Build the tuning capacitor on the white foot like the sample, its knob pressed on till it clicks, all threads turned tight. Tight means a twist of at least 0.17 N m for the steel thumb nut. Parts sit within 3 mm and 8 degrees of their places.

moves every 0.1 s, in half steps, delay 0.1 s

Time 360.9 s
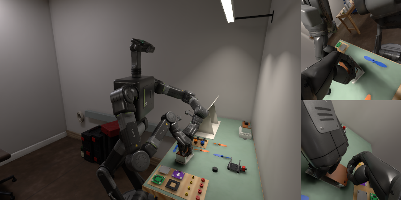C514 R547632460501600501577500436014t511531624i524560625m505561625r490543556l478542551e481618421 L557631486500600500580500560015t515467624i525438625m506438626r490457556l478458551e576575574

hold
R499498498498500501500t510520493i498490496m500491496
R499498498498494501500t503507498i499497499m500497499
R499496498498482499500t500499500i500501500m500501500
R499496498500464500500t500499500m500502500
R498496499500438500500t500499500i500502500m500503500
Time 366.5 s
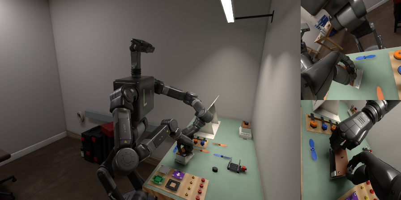C514 R547632460500600500596500528015t514531624i523562625m506561625r490543556l478542551e471600396 L556632486500600500600500506015t517470624i524440625m506440625r490459558l479460552e577574559

hold
L499498502500506500500
L499498502500520500500t498474490i497512495r499499499l500499499
L499498502500530500500
L498498501500536500500
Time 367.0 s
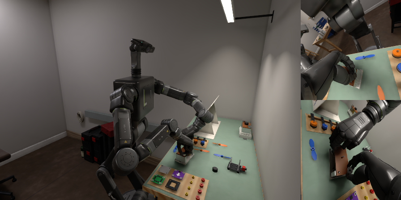C514 R547632460500600500596500528015t514531624i523562625m506561625r490543556l478542551e471600396 L556632486500600500600500496015t517470624i523440625m506440625r490458556l478459551e577574556

L498498501500536500500
L498498501500536500500t496475490r500499500e499488466
L499498502500528500500
Ri498486495m500489495 L498498501500518500500
L498498501
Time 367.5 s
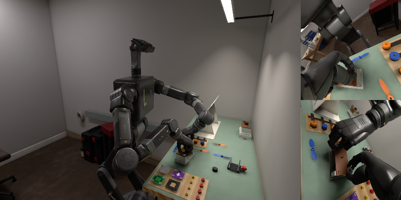C514 R547632460500600500596500528015t514531624i524562625m506561625r490543556l478542551e471600396 L556632486500600500596500472016t517470624i523440625m506440625r490457556l478459551e577572550

hold
hold
L498498501500512500500t495475490i499512496
L498498501500524500500
L498498501500532500500
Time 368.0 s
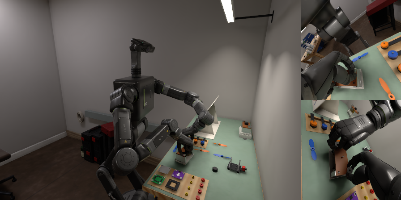C514 R547632459500600500596500528015t515531624i524561625m506561625r490543556l478542551e471600396 L556632486500600501593500463015t517470624i524440625m506440625r490457556l478459551e577572548

L498498501500532500500
L498498501498532499500
L498498501498530499500
L498498501500522500500
hold
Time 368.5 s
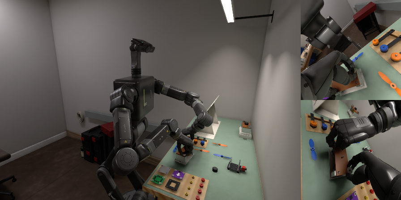C514 R547632459500600500596500528015t515531624i524561625m506561625r490543556l478542551e471600396 L556632486500600500583500444015t516470624i524440625m506439625r490457556l478459551e576571544

hold
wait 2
L498498501498498499500t497487496i499506498m500506497
L498498501498494499500t501500500i500501500m500501500
L498496501500478500500t500501500i500499500m500499500
L498494501500460500500t500501500i500498500m500499500
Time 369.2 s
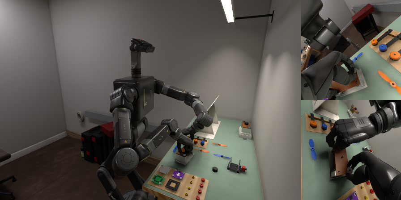C514 R547632459500600500596500528015t515531624i524561625m506561625r490543556l478542551e471600396 L556632486500600500584500446018t516472624i524439625m506438625r490457556l478459551e576572544

L498496501500430500500t499501500i500498500m500498500e509506555
L499496502500404500500t499502500i500497500m500497500
L499498502500388500500t499503500i500497500
L499498502498390499500e500512602
L499500504498408499500t500500499i500497500m500498500r500502502l500501501
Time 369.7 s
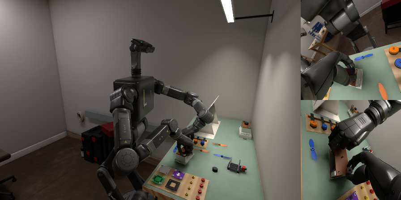C514 R547632459500600500596500528015t515531624i524561625m506561625r490543556l478542551e471600396 L556631486500600501598500519026t515475624i524435625m506434625r490457556l478459551e577574562

L499500502498430499500t500499500r500501504l501502505
L499502502499460502500i499498500r500503505l500501504
Lr500501506l501501506
L499498502
R499498502 Lr500499503l501501504
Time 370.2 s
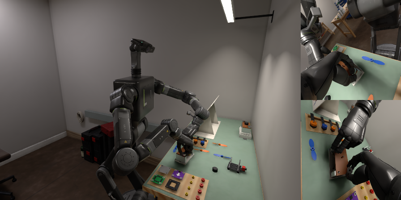C514 R547632459500600500596500528015t515531624i524561625m506561625r490543556l478542551e471600396 L556632486499600500587500549027t515474624i523433625m506433625r490460563l479461557e576575571

Lr500500502l500500502
Rt504528489i497485494 Lt500495500i500505500m500505500r500500502
Rm499488495
Rt504529488 Li500505500m500505500
R499498502500502500500 Lt500501500i500505500m500505500
